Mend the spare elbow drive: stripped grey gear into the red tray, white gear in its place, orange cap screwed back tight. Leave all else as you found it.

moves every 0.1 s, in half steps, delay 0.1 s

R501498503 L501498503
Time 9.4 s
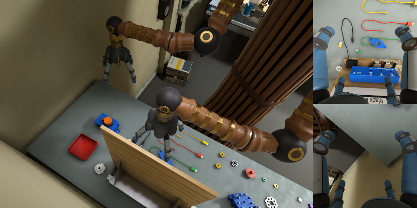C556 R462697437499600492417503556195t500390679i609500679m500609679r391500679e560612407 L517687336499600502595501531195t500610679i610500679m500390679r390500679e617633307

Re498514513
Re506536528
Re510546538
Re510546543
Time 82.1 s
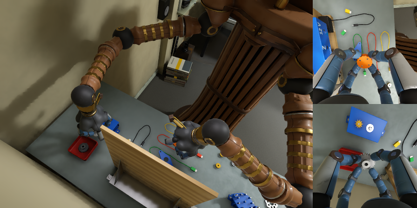C556 R444708351499600499553500415038t500473676i535500677m499531676r474499676e471647450 L537688330477594526488470595035t500526678i527499679m500472679r473498679e639666270

R524496575501536499500e496514569
R524500572500528497500e499520561
R521508564500518497500e502522552
R514520542501510499500e503518534
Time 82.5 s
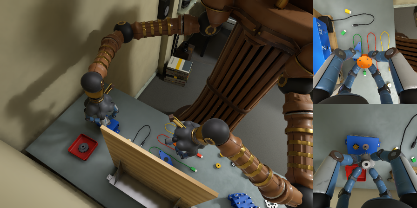C556 R449708366499600499533499405038t500473676i535500677m499531676r474499676e470651467 L537688330477594526488470595035t500526678i527499679m500472679r473498679e639666270

R509526523
R506518508
hold
R503498500501500499500
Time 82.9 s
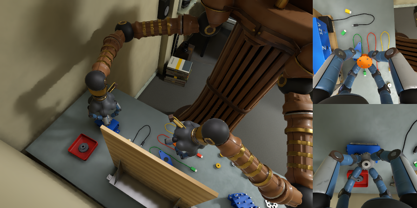C556 R450712371499600500530500405038t500473676i535500677m499531676r474499676e470654473 L537688330477594526488470595035t500526678i527499679m500472679r473498679e639666270

hold
hold
R503502500
R503508500
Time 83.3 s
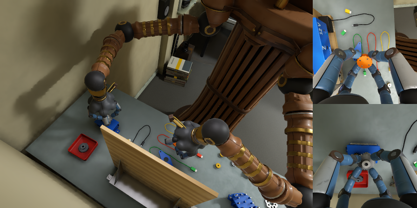C556 R451712371500600500530500405038t500473676i535500677m499531676r474499676e470654473 L537688330477594526488471595035t500526678i527499679m500472679r473498679e639666270

R504510499
R504508499
R501508499
R501510501
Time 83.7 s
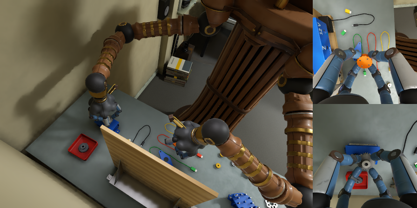C556 R451715370500600500530500405038t500473676i535500677m499531676r474499676e471656472 L537688330477594526488471595035t500526678i527499679m500472679r473498679e639666270

R501510501
R501508501
R501508501
R501510501
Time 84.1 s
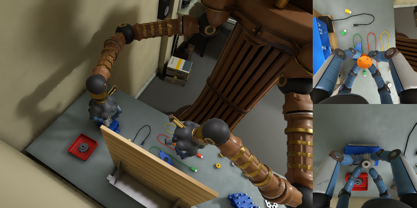C556 R451717370500600500530500405038t500473676i535500677m499531676r474499676e471657472 L537688330477594526488471595035t500526678i527499679m500472679r473498679e639666270

R503510500
R501498501
R501498501m501490496
hold
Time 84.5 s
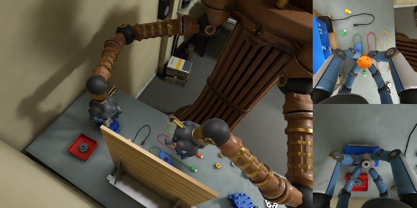C556 R451717370500600500530500405038t500473676i535500677m499531676r474499676e471658472 L537688330477594526488471595035t500526678i527499679m500472679r473498679e639666270

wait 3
R503498500
hold
R503498500
R504502501
R504506501
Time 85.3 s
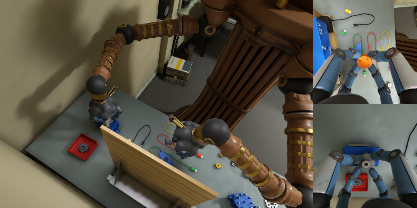C556 R451717370500600500530500405038t500473676i535500677m499531676r474499676e471658472 L537688330477594526488471595035t500526678i527499679m500472679r473498679e639666270

R503508500
R501512501
R503510503
R503508503
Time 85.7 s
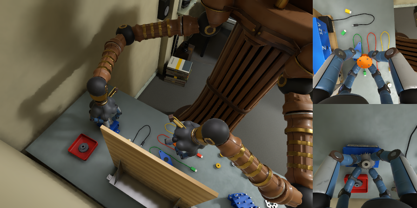C556 R451720370500600500530500405038t500473676i535500677m498531676r474499676e472659472 L537689330477594526488471595035t500526678i527499679m500472679r473498679e639666270

R501506501
R501508501
R503508503
R503508503
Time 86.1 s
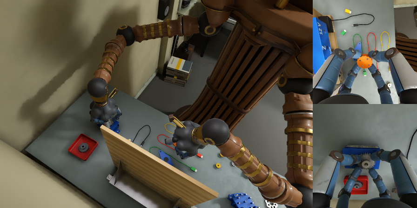C556 R451722370500600500530500405038t500474676i535500677m498531676r474499676e472660472 L537688330477594526488471595035t500526678i527499679m500472679r473498679e639666270

hold
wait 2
R501498501t500499499i494500497m502496497r503501497
R501496501t500483502i510500500m502513501r485501501
Rt500469503i523500502m502526503r470501503
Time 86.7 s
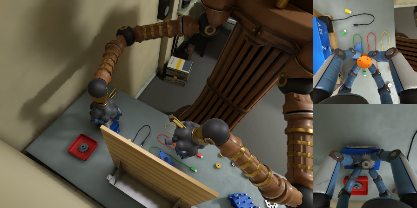C556 R451722370500600500530500405039t500473675i534500677m499531676r473499676e472661472 L537689330477594526488471595035t500526678i527499679m500472679r473498679e639666270

R504494501t500471503i525500503m501528503r468500504
R503488500t500483501r479500502
R501472501
R501456504 L499500501m498522489r531501481
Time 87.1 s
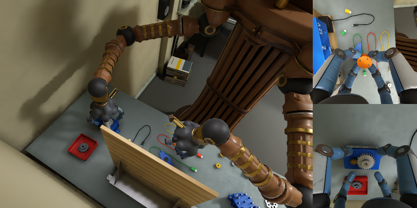C556 R451721370500600500530500405096t500442679i557500679m500557679r443500679e472660472 L537688330477594526488471595035t500526678i527499679m500472679r473498679e639666270

R503442520496500501500e494474520 L482504510501496499500
R506436540493500504500e496474547 L462508521501492499500
R506446565486500509500 L439512533503486497500
R507460578479500513500 L424516540504482496500t500485492i468499480m499523488r532500480
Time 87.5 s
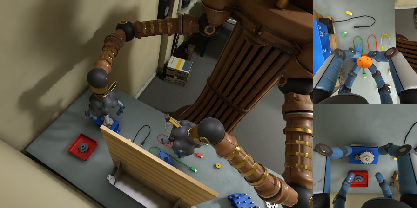C556 R452710374498600497530498405100t500440679i559500679m500560679r441500679e471655478 L533690332477594526485470594035t500526678i526499679m500472679r473498679e634665271

R506470582475500517500 L414518544506476494500
R509476579475500517500 L410520546506472494500t500482491i465499478m499527486r535500477e412494529
R510478578473500516500 L408520544506470494500t500480489i462499475m499530483r538500474e411490533
R510478575472500517500 L410520543506468494500t500479489i461499474m500532482r540500473e414496538
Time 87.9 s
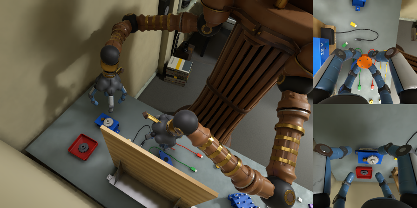C556 R453702393484596477531483407100t500440679i559500679m500560679r441500679e481663512 L511695342478594526464467587035t500526678i526499679m500472679r473498679e611664278

R510478572472500520500 L408520544507468493500e414498544
R510478572472500520500 L408518544507468493500e415496548
R510478575472500517500 L408518541506466494500e421498551
R510478575472500517500 L411518541503468494500e421490554
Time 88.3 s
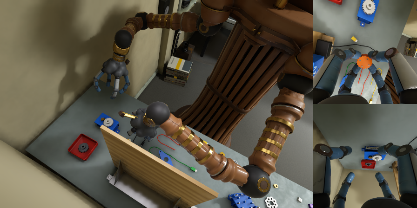C556 R454697409470585457535468412100t500440679i559500679m500560679r441500679e502676536 L491699352479594526442466574034t500526678i526499679m500472679r473498679e592663289

R510480569475500517500 L424516537496472490500e418474557
R510480566477500517500 L435510531490478487500e417490572
R509482557482500513500 L448506524487482487500e424530591
R506486540487500507500 L462508518489486489500e437542589
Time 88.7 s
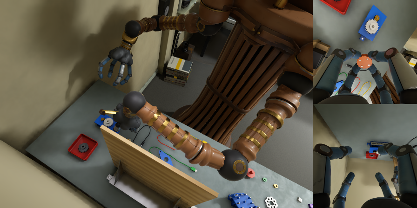C556 R455693422461573444539458418100t500440679i559500679m500560679r441500679e521686548 L475703359483596521427474563034t500526678i526499679m500472679r473498679e578660300

R506490528492500506500 L469508514489490492500e449526577
R506492525492500506500e548544494 L470506513489490492500e452508571
R506490525492500506500e549584459 L470506516487490490500e452496571
R504492524494500503500e541604428 L463510520486488489500e446486577
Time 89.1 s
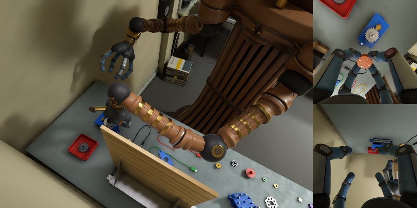C556 R456690429457565438542453422100t500440679i559500679m500560679r441500679e535694551 L467705363490599512420485558034t500525678i526499679m500472679r473498679e567666317

R503494523496500501500e531594421 L455512523484488490500e444470585
R503496520497500503500e522570435 L453516524486488492500
R503496511e510536465 L455526523491490494500
L460534520496492499500
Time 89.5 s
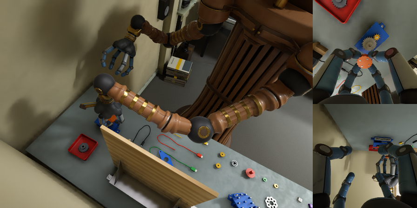C556 R456689435456561435544451424100t500440679i559500679m500560679r441500679e543713536 L458708368499600502414498552034t500525678i526499679m500472679r473498679e556661334

R504498499500500500500 L477536511
L492530503499498504500
L500516497
Lt500486492i468500480m500524488r532499480
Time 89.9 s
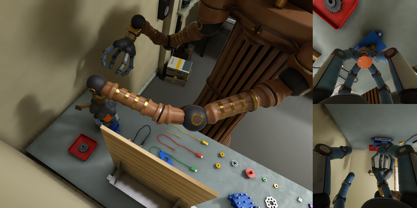C556 R456689435456561435544451425100t500440679i559500679m500560679r441500679e544715534 L452716371500600500412500548034t500525678i526499679m500472679r473498679e552659343

Lt500487493i470500482m500522489r530499481
Lr530499482
Lm499522489
hold
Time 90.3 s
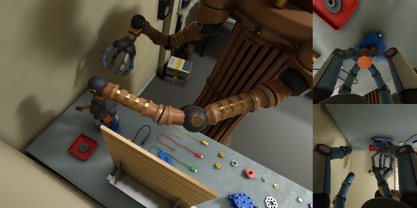C556 R456689435456561435544451425100t500440679i559500679m500560679r441500679e544715534 L451717370499600500412499548035t500526678i527499679m501471679r473497679e552660343

R503496497
R503496494
hold
hold
hold
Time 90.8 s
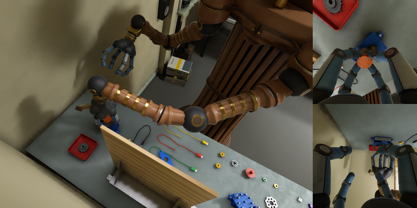C556 R456689434456561435544451424100t500440679i559500679m500560679r441500679e543715534 L451717370499600500412499548035t500526678i527499679m500471679r473497679e552660343

L504500499
L503504500
L503506500
L503506500
L504506499
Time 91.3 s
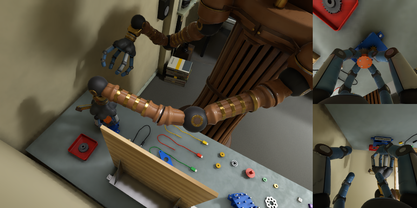C556 R456689434456561435544451425100t500440679i559500679m500560679r441500679e543715534 L451718370499600500412499548035t500526678i527499679m500471679r473497679e552660343

L506504500
hold
L503500500t500484492i466499479m499525487r534500479
Lt500482490i463499476m499529484r537500476
Lt500479489i461499473m499532482r540501473
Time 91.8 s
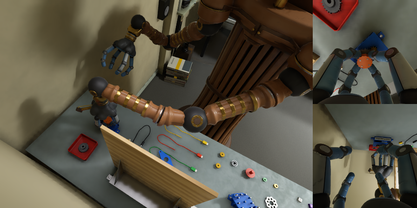C556 R456688434456561435544451425100t500440679i559500679m500560679r441500679e543715534 L451719370499600500412499548035t500526678i526499679m501472679r473497679e552661343

R503498500 L503500500500502500500
L506500500500516500500
L507500499500532500500t500480489
L506500500500550500500
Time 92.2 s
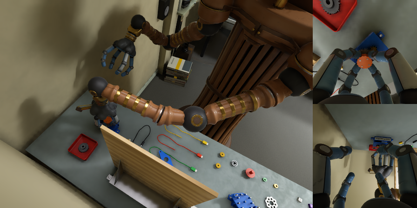C556 R456689434456561435544451425100t500440679i559500679m500560679r441500679e543715534 L451719370500600500417500556034t500526678i526499679m500472678r473498678e552661343

L506500500500568500500
L506500500500582500500e496472490
L506500500500590500500
L504500499500594500500e496476496
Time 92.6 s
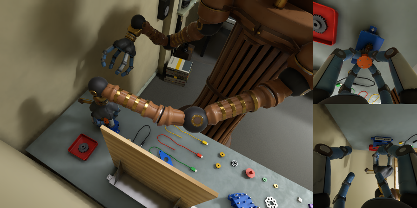C556 R456689434456561435544451425100t500440679i559500679m500560679r441500679e543715534 L452719370500600500458500591034t500526678i526499679m500472678r473498678e552657341

L504500499501596499500r539499473
L504500499501594499500
L504500499501594499500
L504500499500594500500e497488503
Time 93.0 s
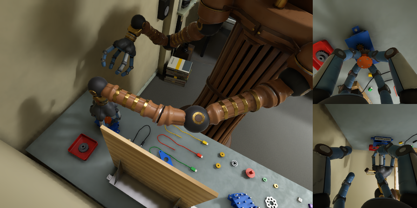C556 R456689434456561435544451425100t500440679i559500679m500560679r441500679e543715534 L452719370500600500520500598034t500526678i526499679m500472679r473498678e552655340

L504500499501594501500
L503500497500594500500
L503500497500596500500
L504500499500596500500e494486506
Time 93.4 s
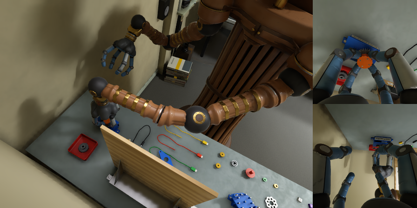C556 R456688434456561435544451425100t500440679i559500679m500560679r441500679e543715534 L452719370500600500580500560034t500526678i526499679m500472678r473498678e552653339

L501500499500594500500
L501500499500594500500
L503500500500594500500
L503500500500594500500e493490510
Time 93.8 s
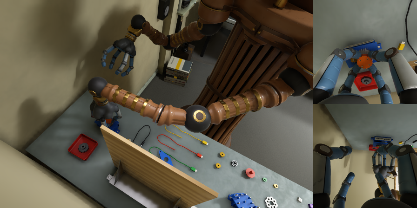C556 R456688434456561435544451425100t500440679i559500679m500560679r441500679e543715534 L452719370500600500600500491034t500526678i526499679m500472678r473498678e552651338

L503500500500594500500
L503500500500594500500
L503500500500594500500
L503500500500594500500e494490509
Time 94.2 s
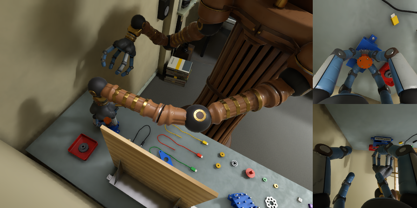C556 R456689434456561435544451425100t500440679i559500679m500560679r441500679e543715534 L452719370501600500569500427034t500526678i526499679m500472678r473498678e552650338

L503500500500594500500
L501500501500594500500t500479488i461500474m501531482r539498473
L503500503499594501500e497494506
L504498501499594501500
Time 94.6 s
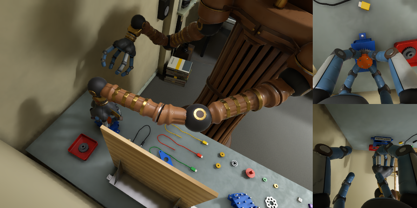C556 R456688434456561435544451425100t500440679i559500679m500560679r441500679e543715534 L452719370501600500503500400034t500526678i526499679m500472678r473498678e551648338

L504498501500594500500
L504496501500594500500e494490506
L504496501500594500500
L504496501500594500500
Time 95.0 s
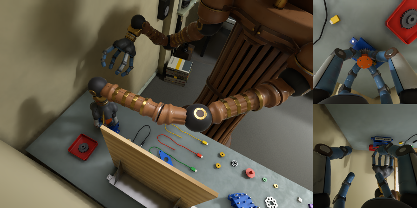C556 R456689434456561435544451425100t500440679i559500679m500560679r441500679e543715534 L452719370500600499429499429034t500526678i526500679m501472678r473497678e551646337

L504494501500594500500
L504494501501594501500e497492503
L504494501501586501500
L506492500500550500500
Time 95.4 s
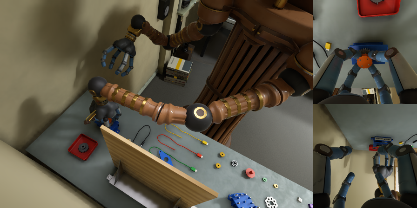C556 R456689434456561435544451425100t500440679i559500679m500560679r441500679e543715534 L451719370500600500401500485034t500526678i526500679m501472678r473497678e551646337

L506494500500516500500
Lm499531482r539500474
hold
Lt500485492i471499483m499522488r529500483
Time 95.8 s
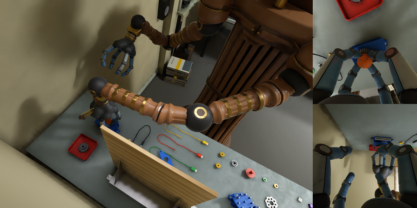C556 R456689434456561435544451425100t500440679i559500679m500560679r441500679e543715534 L451719370499600500400500508034t500526678i526500679m501472678r473498678e551645336

L506496500500494500500t500495498i491500496m500507497r509500496
L506496500500490500500t500501500i501500500m500499500r500499500
L506498500500488500500t500501500m500499500r499500500
L504498501500480500500t500501500i501499500m500498500r499500500
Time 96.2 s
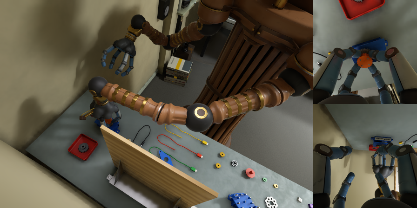C556 R456688434456561435544451425100t500440679i559500679m500560679r441500679e543715534 L452719370499600500400499504038t500528679i529501679m501471679r471498679e551645336

L503498500500464500500t500501499i501499499m500498499r498500499
L504498499500446500500t500505499i505499499m499495500r495500499
L504498499500426500500t500505499i506499499r495501500e499502510
L503498500500410500500t500504500m499497501r497502501
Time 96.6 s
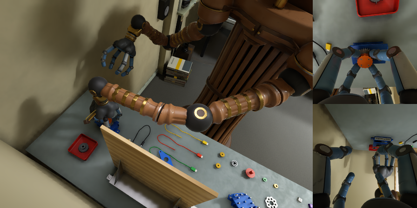C556 R456689434456561435544451425100t500440679i559500679m500560679r441500679e543715534 L452719370500600500404500472045t500532678i532500679m501467678r468498678e551646337

L503498500500406500500t500501500i502500500
L504498501500406500500
L503498500499406501500i499500501
L503498500499406501500
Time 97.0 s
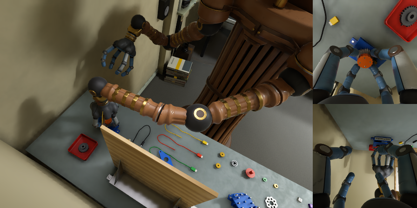C556 R456689434456561435544451425100t500440679i559500679m500560679r441500679e543715534 L452719370500600499455499411049t500534678i535500679m500465679r466500679e551648338

L504498501500406500500i499500500
L504498501500406500500e496502513
L503498500500406500500
L504496499500406500500
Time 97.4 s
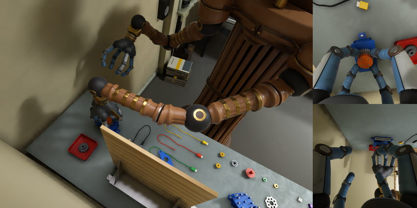C556 R456689434456561435544451425100t500440679i559500679m500560679r441500679e543715534 L452719370500600499517499401049t500534678i534500679m500465679r466500679e551650338

L504498499500406500500
L503498500500406500500e496500513
L503498500500408500500
L503496500500408500500
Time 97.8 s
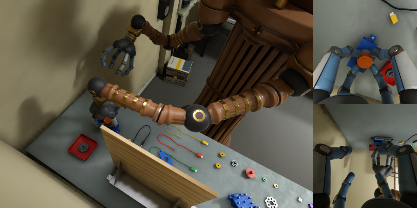C556 R456688434456561435544451425100t500440679i559500679m500560679r441500679e543715534 L452719370501600500578499438049t500534678i534500679m500465679r466500679e551651339

L503498500500406500500
L504500499500406500500e499506510
L506500500499406501500
L504498499499406501500
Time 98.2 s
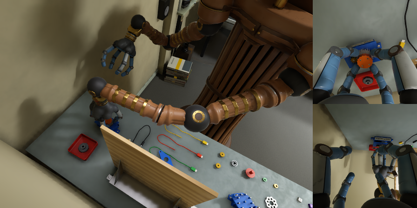C556 R456689434456561435544451425100t500440679i559500679m500560679r441500679e543715534 L452719370501600500599499514049t500534678i534500679m500465679r466500679e552653339

L503498500500406500500e496502513
L503496500500406500500
L503496500500406500500
L506498500501406501500
